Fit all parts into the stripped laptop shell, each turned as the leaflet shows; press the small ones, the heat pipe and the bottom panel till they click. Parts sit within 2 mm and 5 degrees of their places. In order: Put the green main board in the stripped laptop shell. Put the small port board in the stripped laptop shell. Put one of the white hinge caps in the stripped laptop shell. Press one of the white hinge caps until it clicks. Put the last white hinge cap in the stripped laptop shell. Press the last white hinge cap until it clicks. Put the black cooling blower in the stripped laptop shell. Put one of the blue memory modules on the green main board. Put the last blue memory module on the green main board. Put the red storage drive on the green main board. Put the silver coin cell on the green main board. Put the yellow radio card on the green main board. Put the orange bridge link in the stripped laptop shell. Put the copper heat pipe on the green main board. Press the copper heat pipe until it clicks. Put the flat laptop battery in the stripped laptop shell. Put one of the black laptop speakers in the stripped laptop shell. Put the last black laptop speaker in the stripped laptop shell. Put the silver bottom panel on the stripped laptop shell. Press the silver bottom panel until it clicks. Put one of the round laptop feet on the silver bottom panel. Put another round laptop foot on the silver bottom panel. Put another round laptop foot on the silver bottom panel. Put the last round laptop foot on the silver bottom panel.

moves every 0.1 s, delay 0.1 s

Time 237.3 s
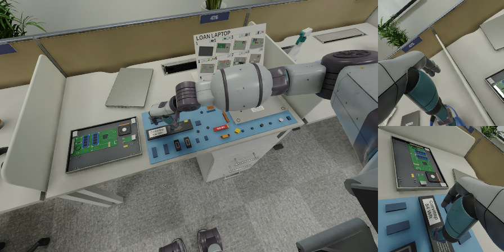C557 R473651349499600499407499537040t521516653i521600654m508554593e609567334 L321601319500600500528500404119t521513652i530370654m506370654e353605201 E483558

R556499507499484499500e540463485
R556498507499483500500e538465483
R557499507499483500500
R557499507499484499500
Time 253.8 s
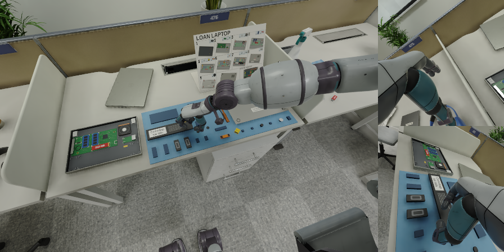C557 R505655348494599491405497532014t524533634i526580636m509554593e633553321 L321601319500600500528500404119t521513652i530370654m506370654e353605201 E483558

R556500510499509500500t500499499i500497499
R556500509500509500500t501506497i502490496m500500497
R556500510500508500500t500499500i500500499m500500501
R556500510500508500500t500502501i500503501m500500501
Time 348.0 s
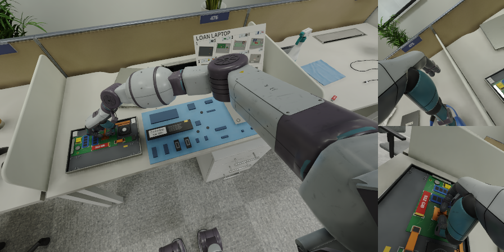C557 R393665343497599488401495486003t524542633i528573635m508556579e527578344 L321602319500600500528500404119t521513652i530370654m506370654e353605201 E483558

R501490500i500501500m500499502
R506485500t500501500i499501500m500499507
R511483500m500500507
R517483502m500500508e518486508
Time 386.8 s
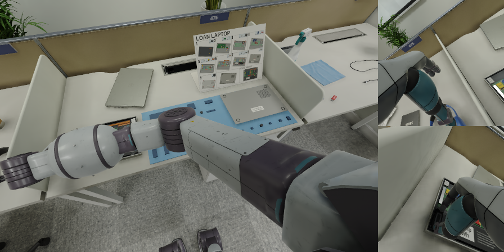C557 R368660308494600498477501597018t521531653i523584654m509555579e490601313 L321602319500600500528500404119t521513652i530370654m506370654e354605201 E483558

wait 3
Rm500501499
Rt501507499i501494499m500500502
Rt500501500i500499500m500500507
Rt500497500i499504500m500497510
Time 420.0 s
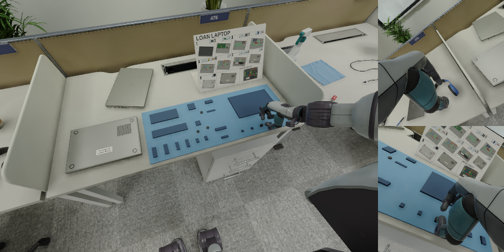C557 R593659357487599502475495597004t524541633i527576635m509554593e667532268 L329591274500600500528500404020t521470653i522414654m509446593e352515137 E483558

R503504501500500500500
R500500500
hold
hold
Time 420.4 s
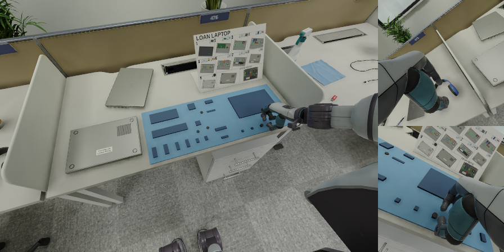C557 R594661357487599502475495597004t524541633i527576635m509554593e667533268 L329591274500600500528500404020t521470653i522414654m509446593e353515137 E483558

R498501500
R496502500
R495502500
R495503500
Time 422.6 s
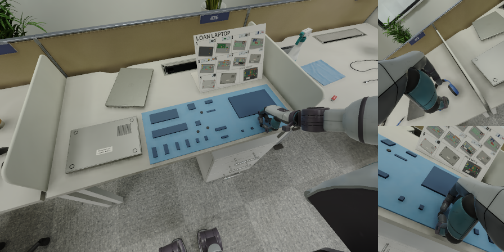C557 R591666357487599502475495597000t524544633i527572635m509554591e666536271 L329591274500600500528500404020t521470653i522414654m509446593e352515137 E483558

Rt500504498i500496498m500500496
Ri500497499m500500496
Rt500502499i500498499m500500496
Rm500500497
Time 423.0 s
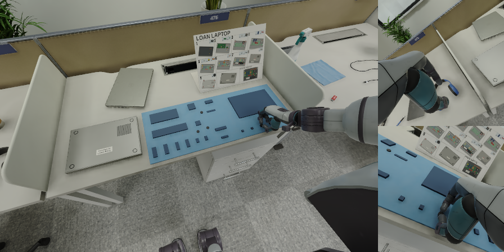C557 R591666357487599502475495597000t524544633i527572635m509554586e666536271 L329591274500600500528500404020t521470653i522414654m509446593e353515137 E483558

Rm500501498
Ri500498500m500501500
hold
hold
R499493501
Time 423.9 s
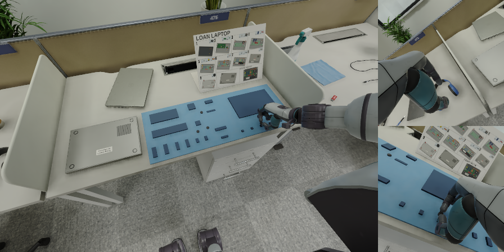C557 R586660360487599502475495597000t524544633i527572636m509555584e665537273 L329591274500600500528500404020t521470653i522414654m509446593e352515138 E483558

R450494511t501502499
R448496507m500500501
R447498502i500498499e486523528
R448498497
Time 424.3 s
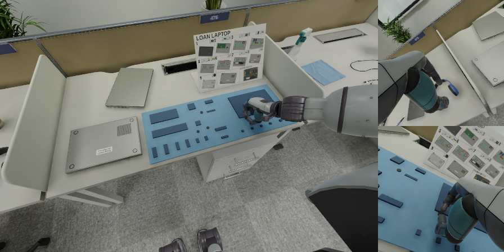C557 R565658363487599501475495597000t524544633i527572636m509555584e660548283 L329591274500600500528500404020t521470653i522414654m509446593e352515137 E483558

R448498494
R448500491t500503499i501497499 L500501500
R449500493m500500499
R448499495t500504498i501496498m500500498
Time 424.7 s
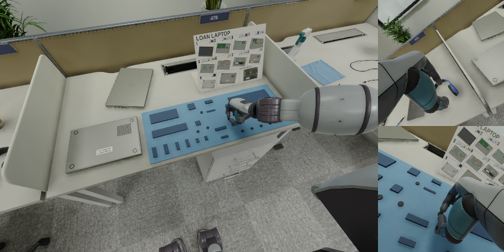C557 R543658361487599502475495597000t524544633i527572636m509555585e653558294 L329591274500600500528500404020t521470653i522414654m509446593e352515137 E483558

R447499498m500500497e472527531
R446500500m500500497e468527533
R446500502e466527532
R446500501t500503499i500497498e463527531
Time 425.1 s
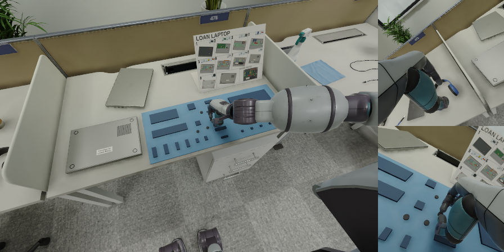C557 R520658360487599502475495597000t524544633i527572636m509555581e639570308 L329591274500600500528500404020t521470653i522414654m509446593e352515138 E483558

R447498502i500498499m500500501e461525529
R447499502m500500503e459525528
R446499502e456524527
R446500502t501502499m500500503e454523525
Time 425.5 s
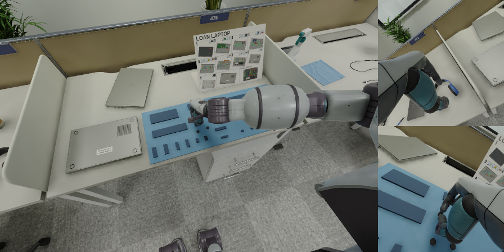C557 R498657361487599502475495597000t524544633i527572636m509555583e622581320 L329591274500600500528500404020t521470653i522414654m509446593e352515138 E483558

R446499502e453520523
R446500502e452518521
R446499502e451517519
R446499501e450516517
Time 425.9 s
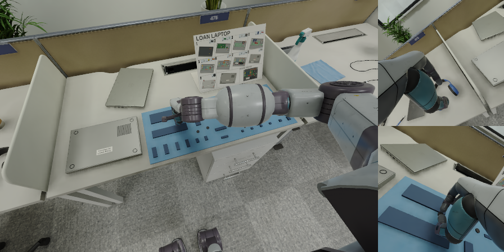C557 R475657362487599502475495597000t524544633i527572636m509555585e601589329 L329591274500600500528500404020t521470653i522414654m509446593e352515138 E483558

R447500501e449514515
R447499502e449512513
R446499502e448510511
R447501502e448509509
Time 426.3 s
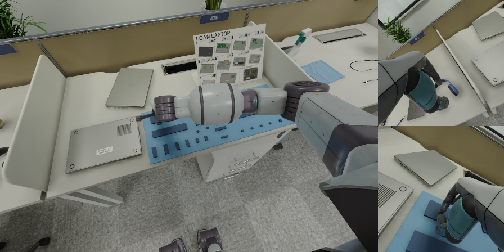C557 R452657363488599501475495597000t525544633i527572636m509555585e579594335 L329591274500600500528500404020t521470653i522414654m509446593e352515138 E483558

R448502502t500503499i501497498e450508506
R454505501m500500499e455508503
R460507501t500504498m500500498e461507500
R473511501i500496498m500500497e473506498
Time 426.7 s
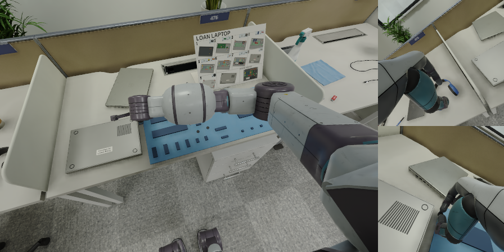C557 R432658364488599501475496597000t524544634i527572635m509555584e560597336 L329591274500600500528500404020t521470653i522414654m509446593e353515137 E483558

R484511501m500500496
R494508500
R499503500t500503499i500497499
Rt500502499i500498499m500500501
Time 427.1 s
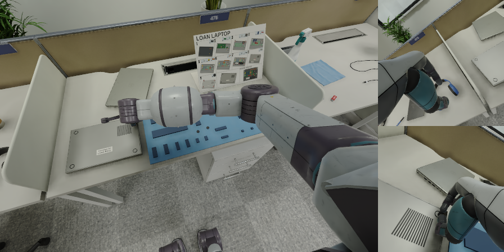C557 R425662364488599502475495597000t524544633i527572635m509555580e555598336 L329591274500600500528500404020t521470653i522414654m509446593e352515137 E483558

Rm500500503
Rm500500504
R498500501500500501500
R497501502
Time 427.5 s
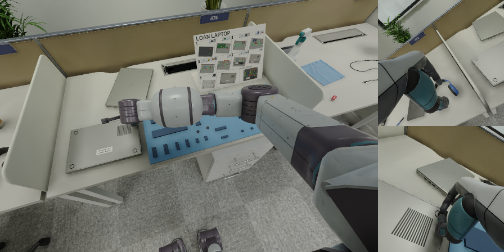C557 R425662364487599502475495597000t524544633i527572635m509555584e555599336 L329591274500600500528500404020t521470653i522414654m509446593e352515138 E483558

R497502502501500501500
R497503501
hold
R500502501
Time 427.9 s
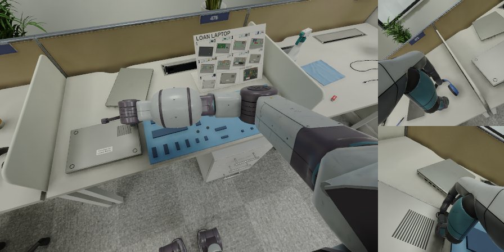C557 R424663365486599503475494597000t524544633i527572635m509555584e554599335 L329591274500600500528500404020t521470653i522414654m509446593e352515137 E483558

hold
R500502500
R500502500
R500503500
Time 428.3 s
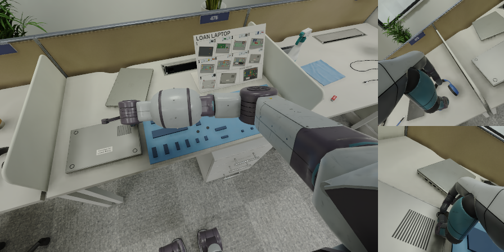C557 R424663365486599503475493597000t524544633i527572635m509555584e554600335 L329591274500600500528500404020t521470653i522414654m509446593e352515138 E483558

hold
R500504500t501503499
Ri501497499m500500499
R500500500t501504499m500500498
Rm500500497
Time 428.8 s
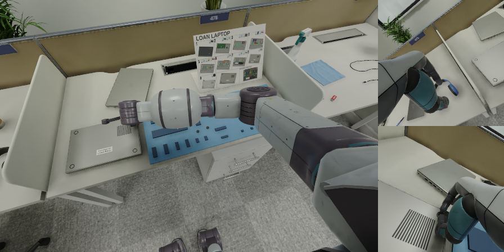C557 R424663365486599503475493597000t524544633i527572635m509555583e554600335 L329591274500600500528500404020t521470653i522414654m509446593e352515138 E483558

hold
Ri500496498m500500498
hold
hold
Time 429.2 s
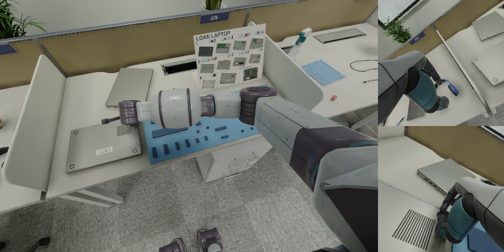C557 R424663365486599503475494597000t524544633i527572635m509555581e554600335 L329591274500600500528500404020t521470653i522414654m509446593e352515138 E483558

R500501500
R500504500i501497499
R500506500
R500508500t501505498i501496498
R500509500i501495498m500501499
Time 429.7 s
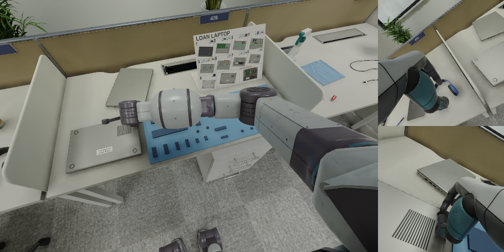C557 R424664365486599503475493597000t524544633i527572635m509555580e554600335 L329591274500600500528500404020t521470653i522414654m509446593e352515138 E483558

R500510500t501506498
R500510500t501507498i501493498
R500510500t501508498m500500499
Ri501492497
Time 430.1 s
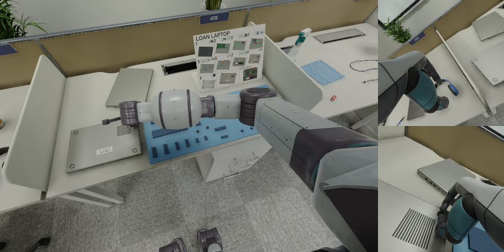C557 R424664365485599503475493597000t524544632i527573635m509556579e554601335 L329591274500600500528500404020t521470653i522414654m509446593e352515138 E483558

R500511501
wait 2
R500501501t500504499i500496499
Rt500499500i500499500
Ri500501500
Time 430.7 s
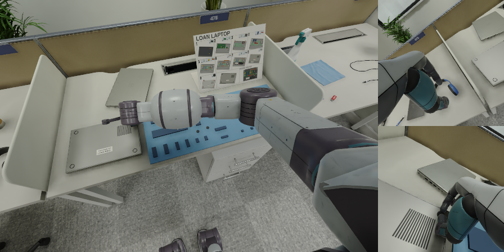C557 R424664365486599503475494597000t524543633i527572635m509556579e555600334 L329591274500600500528500404020t521470653i522414654m509446593e352515137 E483558

R500500500
R501493500t500499500i500502500
R505485501t500498500i500503500m500500502
R519483504t500496501i499504500m500499507e519489505
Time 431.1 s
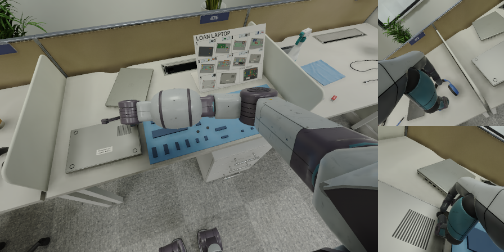C557 R425661365486599503475493597003t524542632i527574635m509556579e556600335 L329591274500600500528500404020t521470653i522414654m509446593e353515137 E483558

R534486506i499504500m500500507e533488505
R547491508m500500507e546489501
R554495509m500500507e552490497
R556497510t500499500e554489495
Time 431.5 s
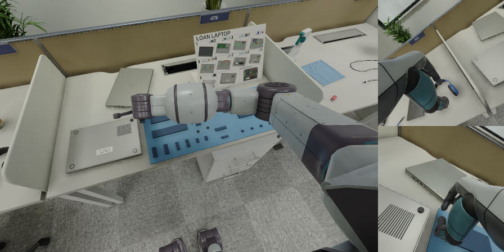C557 R442656368486599504475493597007t524539633i526578635m509555589e573595336 L329591274500600500528500404020t521470653i522414654m509446593e352515137 E483558

R556500509m499499504e553488493
R556502509e552487490
R556500510m500500501e551485488
R556501509e550484486
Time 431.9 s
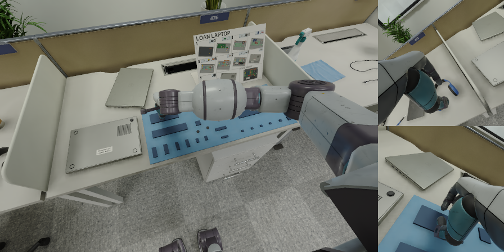C557 R466656372486599503475493597008t524538633i526578635m508554593e596589331 L329591274500600500528500404020t521470653i522414654m509446593e353515137 E483558

R556501510499500499500e549483484
R556501510e547481482
R556501510e546480480
R556502509e544479479
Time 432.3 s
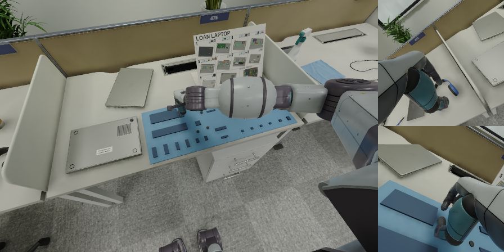C557 R490657376487599503475494597008t524538633i526578635m509554593e616582324 L329591274500600500528500404020t521470653i522414654m509446593e352515137 E483558

R555503509499500500500e541479478
R552506508e536481478
R547508508e530484480
R535513506e520491485
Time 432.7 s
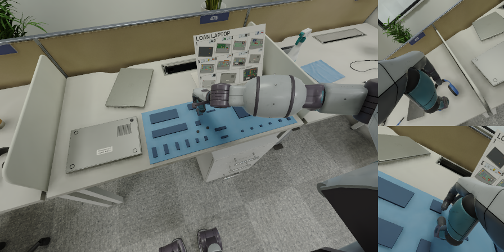C557 R512659380487599502475494597008t524538633i526578635m509554593e631574315 L329591274500600500528500404020t521470653i522414654m509446593e352515138 E483558

R522515504
R509511502
hold
R500500500
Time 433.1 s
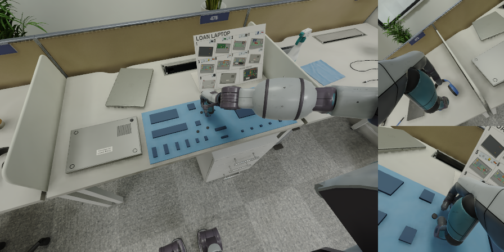C557 R518663381486599502475495597008t524538633i526578635m509554593e634573312 L329591274500600500528500404020t521470653i522414654m509446593e352515137 E483558

hold
R500500500t500502500i500499500
R498501500t500501500
R496502499t500503499i500497499m500500498
R495503498t500502500i500498500m499500500
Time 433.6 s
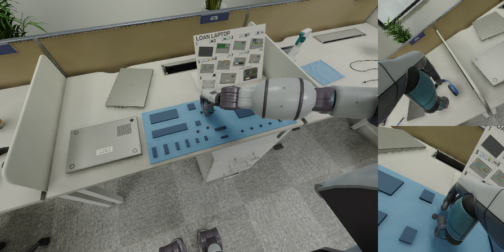C557 R517663381487599502475495597006t524540633i526577635m509555592e634574312 L329591274500600500528500404020t521470653i522414654m509446593e352515138 E483558

R495503498
R496504499t500499501i500500501m500500501
R497504499t500500499i500499500
R499505499t501503499i501496499m500500498
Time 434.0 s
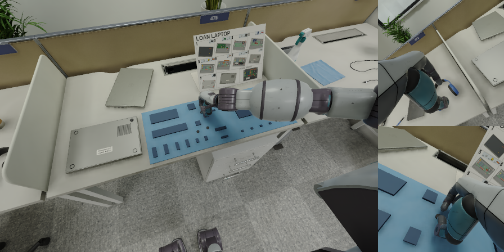C557 R515665380487599502475495597004t524540633i526576635m508554592e632575313 L329591274500600500528500404020t521470653i522414654m509446593e352515138 E483558

R500505500t500501500i500499500m500500501
R500506500m500500501
R500506500
Ri500501500
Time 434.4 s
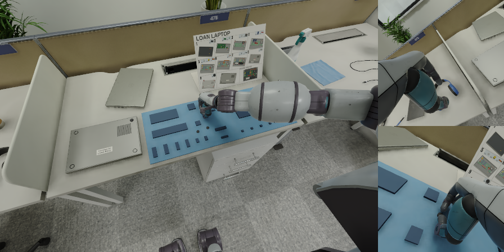C557 R515667380487599502475495597003t524542633i527575635m508554593e632577313 L329591274500600500528500404020t521470653i522414654m509446593e352515138 E483558

R500502500
R500501500t500499500
hold
hold
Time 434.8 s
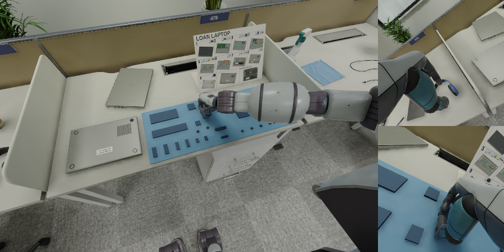C557 R515668380487599502475495597004t524541633i527575635m508554593e632577313 L329591274500600500528500404020t521470653i522414654m509446593e352515138 E483558

Rt500502500i500499500
Rt500505500i500495500
hold
Rt500504500i501495500
Rt500500499i500499499
Rt501502498i501497498m500500497
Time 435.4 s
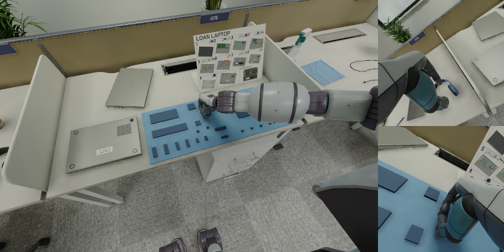C557 R515668380487599502475495597000t524544634i527573636m508554593e632577313 L329591274500600500528500404020t521470653i522414654m509446593e352515138 E483558

Rm500499496
Rt500504499m500500496
Ri500496499m500500496
Rm500500496
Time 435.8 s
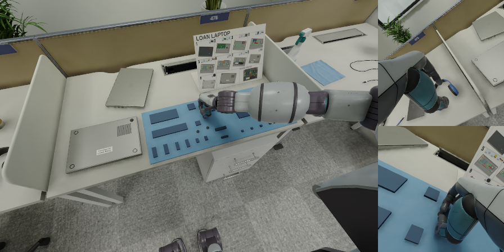C557 R515668380487599502475495597000t524544633i527572635m508554589e632577313 L329591274500600500528500404020t521470653i522414654m509446593e352515138 E483558

Rt501504498m500500496
hold
Rm500500496
hold
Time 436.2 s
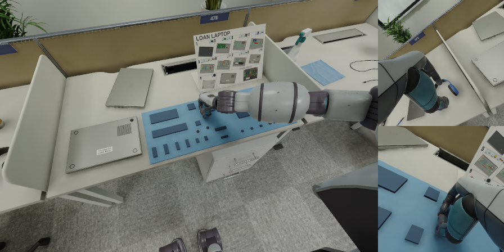C557 R515668380487599502475495597000t524544633i527572636m509554584e632577313 L329591274500600500528500404020t521470653i522414654m509446593e352515138 E483558

Rm500500496
R500500500
R500494499m500501498
R497487498
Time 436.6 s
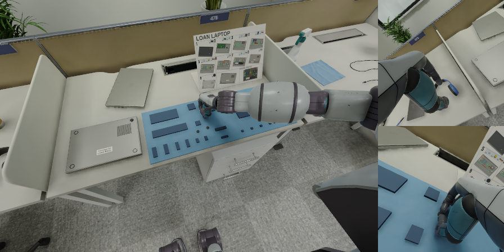C557 R515667380487599502475495597000t524544633i527572636m509554580e632577313 L329591274500600500528500404020t521470653i522414654m509446593e352515138 E483558

R488482492e497495505
R477484483e492500509
R467488476
R460492471
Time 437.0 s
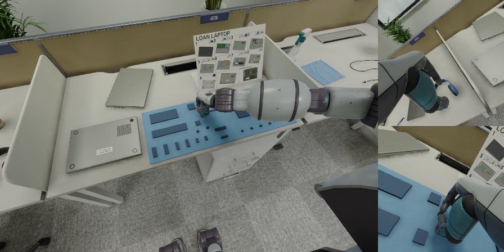C557 R509661375486599502475494597000t524544633i527572636m509555579e629577315 L329591274500600500528500404020t521470653i522414654m509446593e352515138 E483558

R457493469
R457496468e470519514
R457498468e468519514
R457498468e465521513
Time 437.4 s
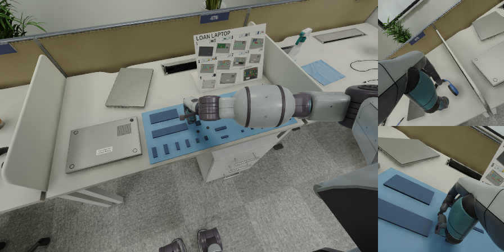C557 R491658362486599502475494597000t524544633i527572636m509555579e617585321 L329591274500600500528500404020t521470653i522414654m509446593e352515137 E483558

R457499468e463524511
R457498469e461524510
R457498468e458523509
R457499468e456522508
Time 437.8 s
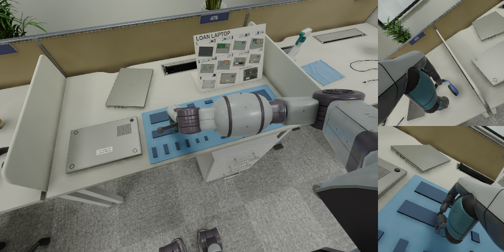C557 R473658348486599502475495597000t524544633i527572636m509555579e601595325 L329591274500600500528500404020t521470653i522414654m509446593e352515138 E483558

R457499470e454522507
R456499471e453521505
R456500472e451520503
R457501473501500500500e451519501
